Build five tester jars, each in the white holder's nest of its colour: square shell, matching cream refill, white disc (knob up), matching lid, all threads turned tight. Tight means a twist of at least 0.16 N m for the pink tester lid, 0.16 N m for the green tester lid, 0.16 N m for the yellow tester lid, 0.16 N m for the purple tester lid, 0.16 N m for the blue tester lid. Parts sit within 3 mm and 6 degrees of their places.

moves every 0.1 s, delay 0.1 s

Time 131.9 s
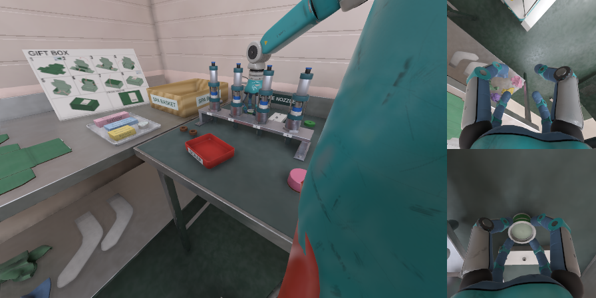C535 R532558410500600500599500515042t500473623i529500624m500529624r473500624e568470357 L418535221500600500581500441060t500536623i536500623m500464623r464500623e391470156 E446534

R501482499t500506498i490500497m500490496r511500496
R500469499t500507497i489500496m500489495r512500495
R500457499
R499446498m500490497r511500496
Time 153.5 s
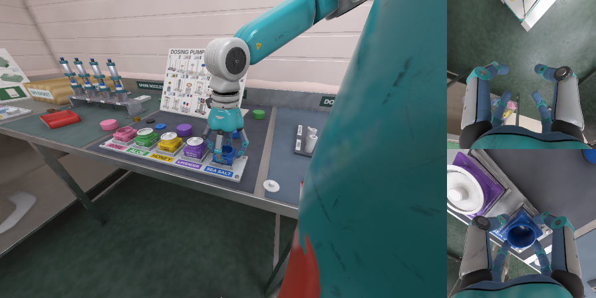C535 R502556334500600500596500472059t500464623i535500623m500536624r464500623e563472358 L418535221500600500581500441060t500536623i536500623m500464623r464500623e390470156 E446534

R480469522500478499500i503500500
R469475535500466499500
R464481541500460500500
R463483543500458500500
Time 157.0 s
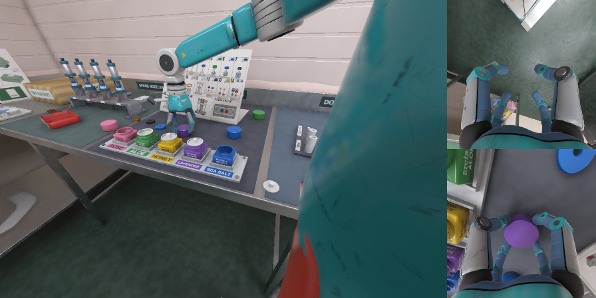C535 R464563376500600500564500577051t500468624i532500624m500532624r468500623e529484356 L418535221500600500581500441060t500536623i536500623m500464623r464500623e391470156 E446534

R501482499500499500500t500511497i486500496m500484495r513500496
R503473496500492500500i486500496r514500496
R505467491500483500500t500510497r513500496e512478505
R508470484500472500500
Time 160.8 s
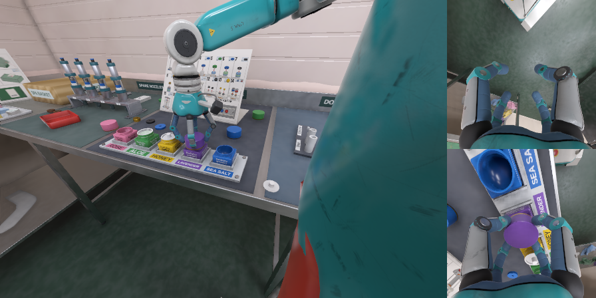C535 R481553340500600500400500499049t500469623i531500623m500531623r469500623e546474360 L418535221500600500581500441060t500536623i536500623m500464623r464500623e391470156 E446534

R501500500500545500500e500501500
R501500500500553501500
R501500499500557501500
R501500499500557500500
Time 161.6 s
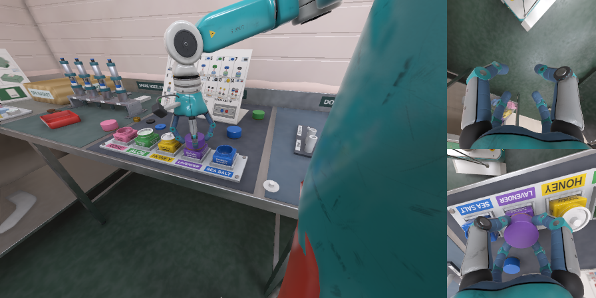C535 R481553340500600500499500600049t500469623i531500623m500531623r469500623e547477359 L418535221500600500581500441060t500536623i536500623m500464623r464500623e390470156 E446534

R501500499500557500500
R501500499500558500500
R501500499500558500500
R501500499500557501500
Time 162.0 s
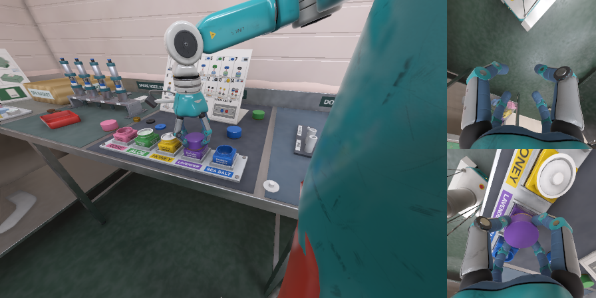C535 R481553340500600500574500567049t500469623i531500623m500531623r469500623e548479359 L418535221500600500581500441060t500536623i536500623m500464623r464500623e391470156 E446534

R501500499500556501500e502502500
R501500499500557500500
R500500499499557500500
R501500499499557500500
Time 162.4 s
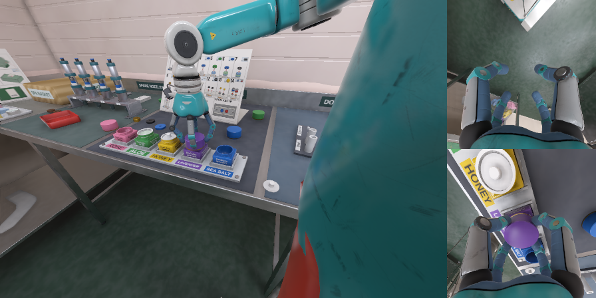C535 R481553340500600500600500500049t500469623i531500623m500531623r469500623e548479359 L418535221500600500581500441060t500536623i536500623m500464623r464500623e391470156 E446534

R501500499500557500500
R500500499500557500500
R501500499500557501500
R501500499500558501500e501505499
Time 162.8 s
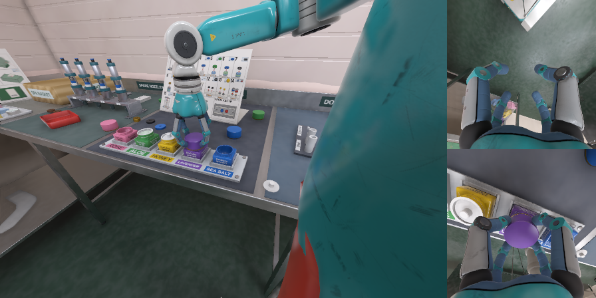C535 R481553340500600500559500419049t500469623i531500623m500531623r469500623e549483359 L418535221500600500581500441060t500536623i536500623m500464623r464500623e390470156 E446534

R501500499500557500500
R501500499500557500500
R501500499500557500500
R501500499500557501500e501505499
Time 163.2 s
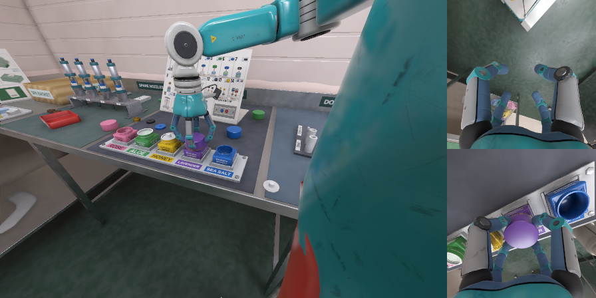C535 R481554340500600500479500402049t500469623i531500623m500531623r469500623e550485358 L418535221500600500581500441060t500536623i536500623m500464623r464500623e391470156 E446534

R501500500500556501500
R501500500499553500500
R501500500500534500500
R501500499500513500500
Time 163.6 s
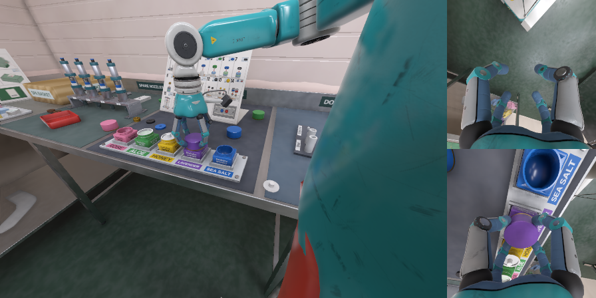C535 R481554340500600500421500439049t500469623i531500623m500531623r469500623e550487358 L418535221500600500581500441060t500536623i536500623m500464623r464500623e390470156 E446534

hold
hold
R501500500500499500500t500507498i489500497m500489497r510500498
R501500500500498500500t500502499i496500499m500496499r503500499
R501500499500498500500t500499500i501500500m500501500r499500500
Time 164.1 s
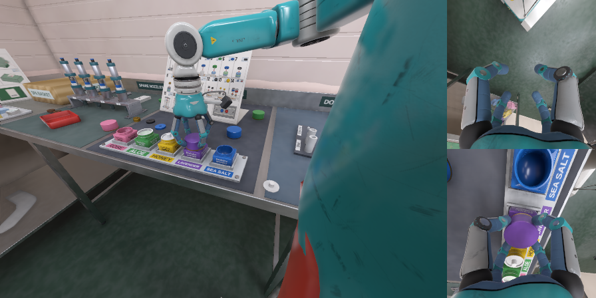C535 R481554340500600500420500440049t500469623i531500623m500531623r469500623e550487358 L418535221500600500581500441060t500536623i536500623m500464623r464500623e391470156 E446534

R501500500500495500500t500498500i502500500m500502500r498500500
R501500500500483500500t500497500i503500500m500503500r497500500
R501499500501470500500t500496500i504500500m500504500r496500500
R501498500501457500500t500497500i504500500m500504500r497500500
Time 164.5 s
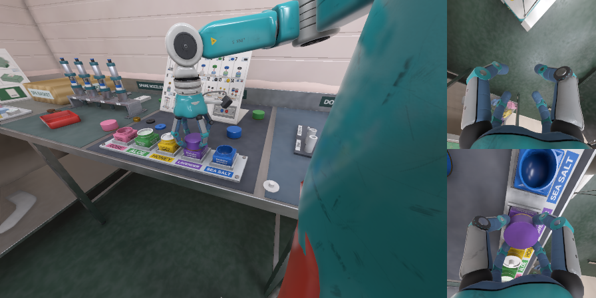C535 R481554340500600500431500427055t500465623i534500623m500534623r465500623e550487358 L418535221500600500581500441060t500536623i536500623m500464623r464500623e391470156 E446534

R500498499500447500500e497493501
R500499499500442500500
R500499500500442500500
R501499500500442499500
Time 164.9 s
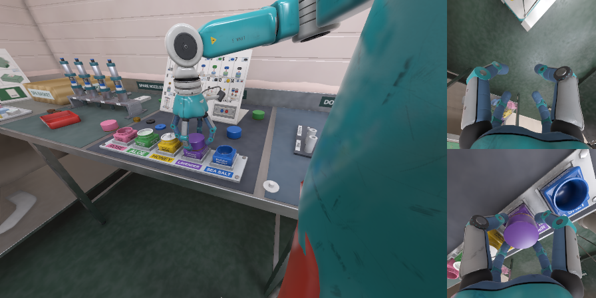C535 R481554340500600500502500400060t500463623i537500623m500537623r463500623e549484359 L418535221500600500581500441060t500536623i536500623m500464623r464500623e391470156 E446534

R501498500500442500500
R500498499500442500500
R501499499500442500500e497493501
R500499500500442500500
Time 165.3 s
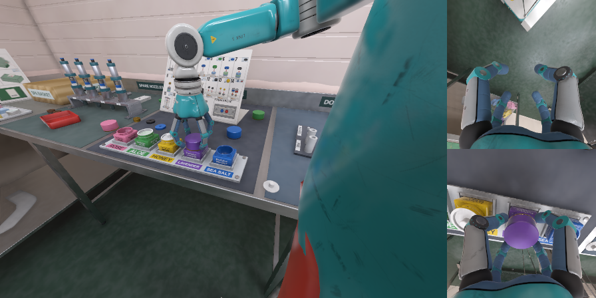C535 R481554340500600500577500436060t500463623i537500623m500537623r463500623e548482359 L418535221500600500581500441060t500536623i536500623m500464623r464500623e390470156 E446534

R500498500500442500500
R501498499500442500500
R501499499501446500500
R501499500501466500500
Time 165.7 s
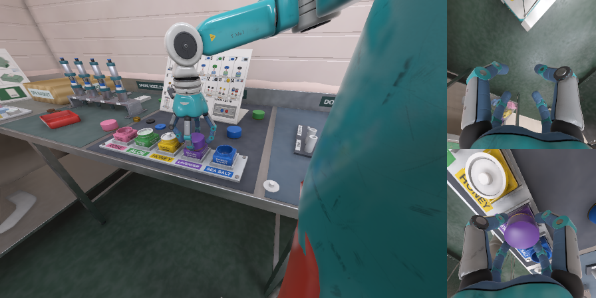C535 R481554340500600500599500516060t500463623i537500623m500537623r463500623e548480359 L418535221500600500581500441060t500536623i536500623m500464623r464500623e391470156 E446534

R501499500500487500500
hold
hold
R500499499500501500500t500504500i496500500m500495500r504500500
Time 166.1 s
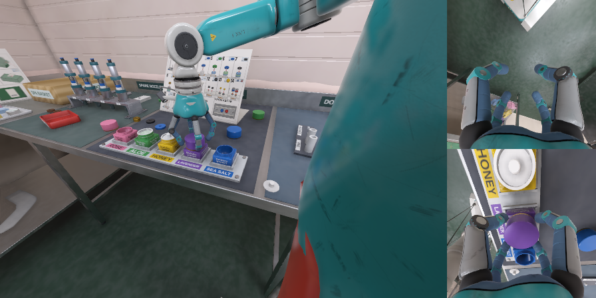C535 R481554340500600500593500536060t500463623i537500623m500537623r463500623e548480359 L418535221500600500581500441060t500536623i536500623m500464623r464500623e391470156 E446534

R500499499500504500500t500505500i495500500
R500499499500516500500t500505500i495500500m500495500r504500500
R501498500500530500500t500505500i495500500m500495500r504500500
R501499500500544500500t500505500i499500500m500499500r504500500e501501500
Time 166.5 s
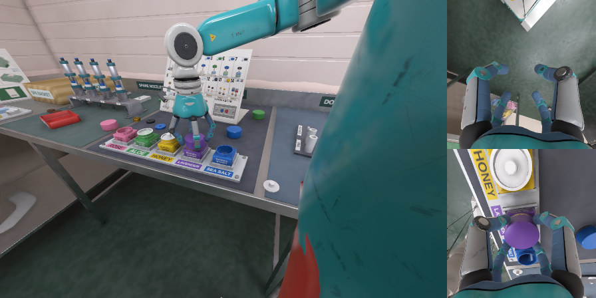C535 R481554340500600500598500520052t500468623i533500623m500533624r467500623e548480359 L418535221500600500581500441060t500536623i536500623m500464623r464500623e391470156 E446534

R501499499500552501500t500499500r501500501
R501499499500556501500t500504499i493500498m500493498r505500499
R501500499500557500500t500508497i487500496m500487496r510500497
R501500500500557500500t500512496i484500495m500484495r514500495
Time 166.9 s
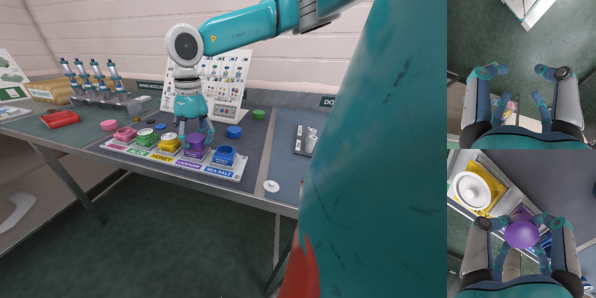C535 R481554340500600500585500447050t500468623i532500623m500532623r468500623e549482359 L418535221500600500581500441060t500536623i536500623m500464623r464500623e391470156 E446534

R501500499500557500500
R501499499500557500500e501502500
R501499499500557501500
R501499499500557501500
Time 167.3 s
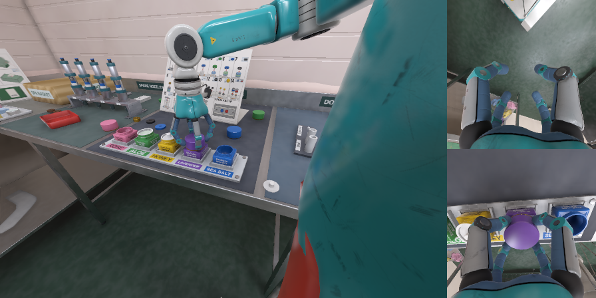C535 R481554340500600500517500402049t500469623i531500623m500531623r469500623e549484359 L418535221500600500581500441060t500536623i536500623m500464623r464500623e391470156 E446534

R501499499499555500500
R501500499499550500500
R501499499500540500500
R501499499500525500500
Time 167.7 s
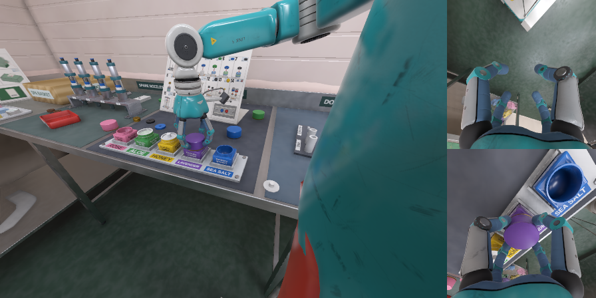C535 R481554340500600500446500416049t500469623i531500623m500531623r469500623e550486358 L418535221500600500581500441060t500536623i536500623m500464623r464500623e391470156 E446534

hold
hold
hold
Rt500505498i493500498m500493498r507500498
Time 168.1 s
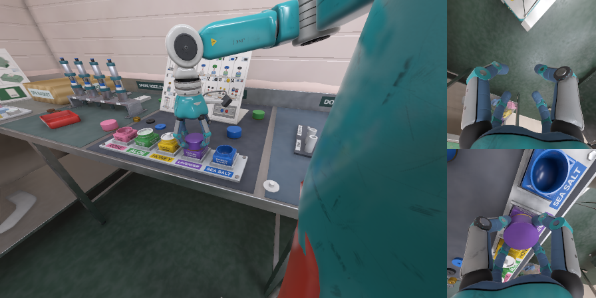C535 R481554340500600500436500423050t500468623i531500623m500531623r468500623e550487358 L418535221500600500581500441060t500536623i536500623m500464623r464500623e391470156 E446534

R501499500500501500500t500501500i499500500m500499500r501500500
Rt500499500i502500500m500501500r499500500
R500498500500500500500t500498500i503500500m500503500r498500500
R500494500500501500500t500496500i504500500m500504500r497500500
R501488499501502500500r497500500
R502480497i503500500m500503500r498500500
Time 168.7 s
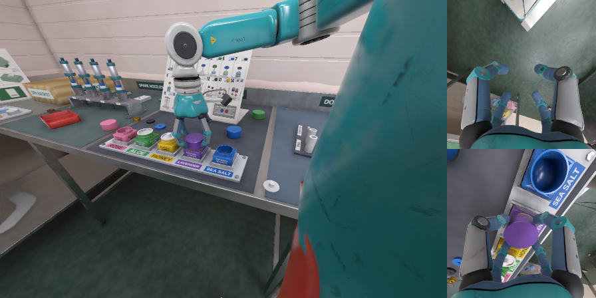C535 R481553340500600500435500424056t500465623i534500623m500534623r465500623e550486358 L418535221500600500581500441060t500536623i536500623m500464623r464500623e391470156 E446534

R503474495500498500500
R504472492500495500500t500499500i502500500r499500500
R506473488500492500500m500501500
R507474486500491500500
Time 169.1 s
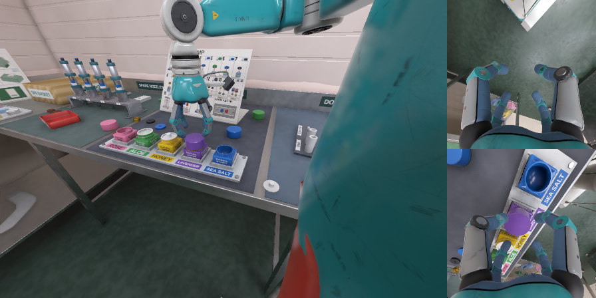C535 R483542337500600500440501420060t500463623i537500623m500537623r463500623e551480359 L418535221500600500581500441060t500536623i536500623m500464623r464500623e391470156 E446534

R507476487500491500500
R505484492
hold
hold
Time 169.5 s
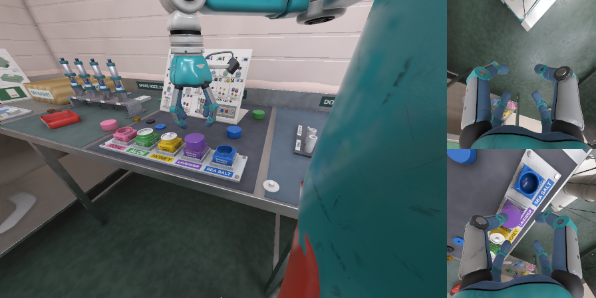C535 R485535333500600500446501416060t500463623i537500623m500537623r463500623e552477359 L418535221500600500581500441060t500536623i536500623m500464623r464500623e391470156 E446534

R501499500
B499500500
B492500503
B478500508
B464500514
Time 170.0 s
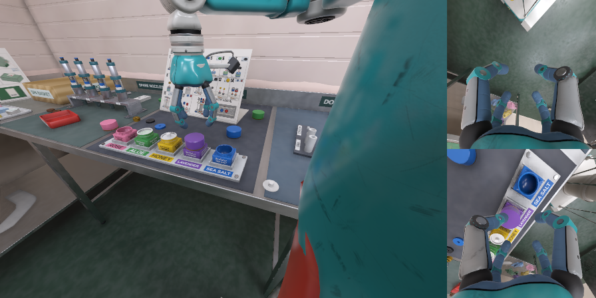C535 R485536333501600500446500416060t500463623i537500623m500537623r463500623e554477358 L419535221500600500581499441060t500536623i536500623m500464623r464500623e393470154 E446534

R504497496500500501500 B453500518
R502498498 B445500523
B444500524
R500498500 B448501524
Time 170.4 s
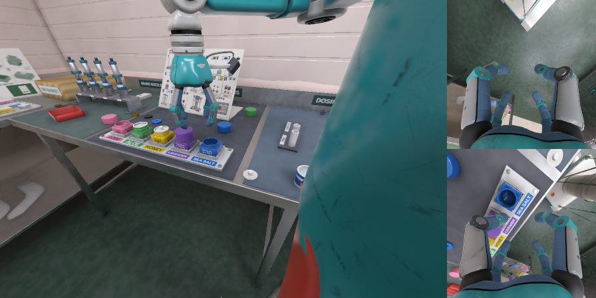C535 R485535333500600500446500416060t500463623i537500623m500537623r463500623e553477359 L419535221500600500581500441060t500536623i536500623m500464623r464500623e391470156 E446534

B457501523
B469501521
B484502516
B496502505
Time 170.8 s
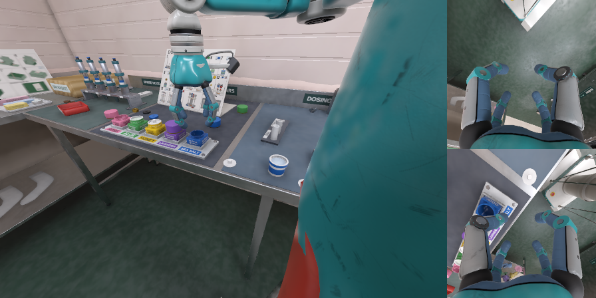C535 R485535333500600500446500416060t500463623i537500623m500537623r463500623e551477360 L418535221500600500581500441060t500536623i536500623m500464623r464500623e390470156 E446534

R497501502 B499501487
R500500501 B500501467
R505498499 B500500449
L502498500 B500499437
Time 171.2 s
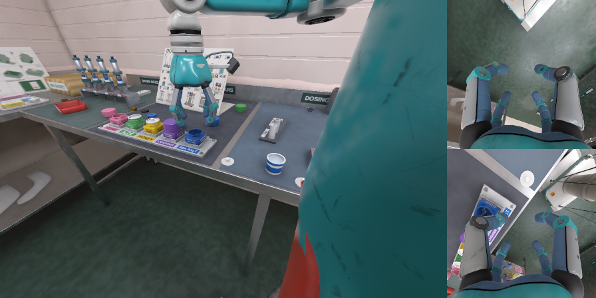C535 R485535333500600500446500416060t500463623i537500623m500537623r463500623e553477359 L418535221500600500581500441060t500536623i536500623m500464623r464500623e391470156 E446534

R500500501 B501497430
B502497424
B501495428
B501492437
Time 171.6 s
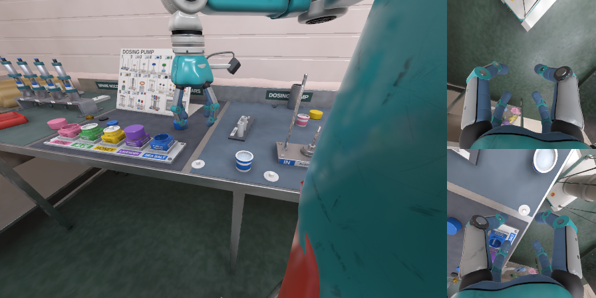C535 R485535334500600500446500416060t500463623i537500623m500537623r463500623e556477358 L418535221500600500581500441060t500536623i536500623m500464623r464500623e389470159 E446534

B501490446
B500488458
B500487472
B501486483
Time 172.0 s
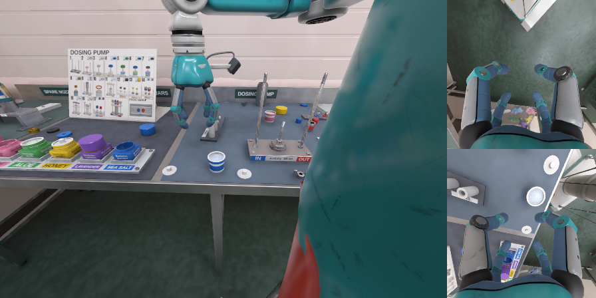C535 R485536333500600500446500416060t500463623i537500623m500537623r463500623e553477359 L418535221500600500581500441060t500536623i536500623m500464623r464500623e391470156 E446534

R500498499 L501498498
hold
hold
hold
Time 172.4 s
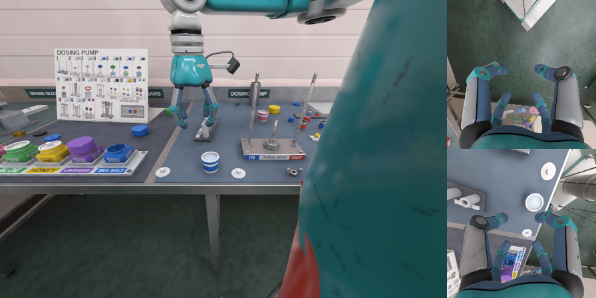C535 R485535333500600500446500416060t500463623i537500623m500537623r463500623e552477359 L418535221500600500581500441060t500536623i536500623m500464623r464500623e391470156 E446534

L501499500
hold
hold
hold
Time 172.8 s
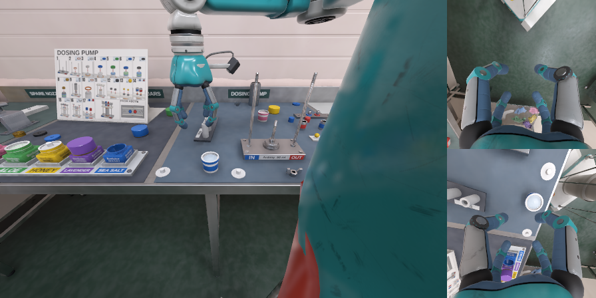C535 R485535333500600500446500416060t500463623i537500623m500537623r463500623e552477359 L418535221500600500581500441060t500536623i536500623m500464623r464500623e391470156 E446534

R505486496500495500500t500502500i498500500m500498500r502500500 B500500500
R510477491500488500500t500505499i493500499m500492499r507500499
R518495484500478500500t500502500i498500500m500498500r502500500
R523522480500471500500t500505499i493500499m500493499r507500499
